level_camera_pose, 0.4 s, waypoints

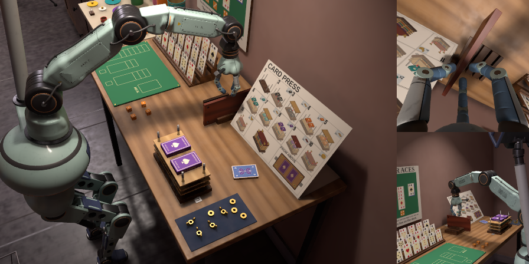R 122 937 1167, 5 99 -11, -44 12 89, 30, tips 0 -23 146, 19 11 147, -20 11 147. Base. Camera 1079, 0 71 71, 100 0 0
R530734542505599489456512589030t500500500i500500500m500500500 B500500500

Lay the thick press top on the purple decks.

R530743542505599489456512589030
